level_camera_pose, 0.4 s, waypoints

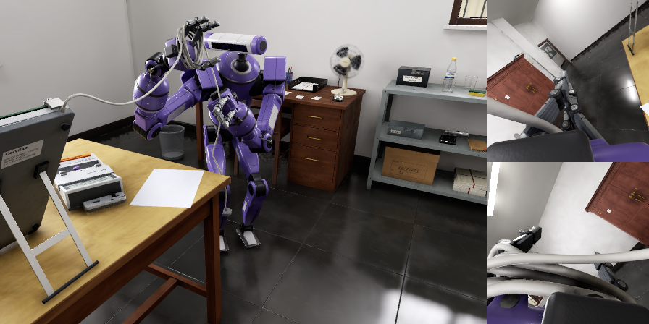R -91 91 1134, 82 -36 -45, 17 89 -42, 107. L -71 330 1117, -1 2 -100, -85 53 1, 0. Camera 1376, 0 40 92, 100 -1 0
R477523534582464455517589458107 L482583529499502400415553501000

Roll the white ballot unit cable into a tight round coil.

R477523534582464455517589458108
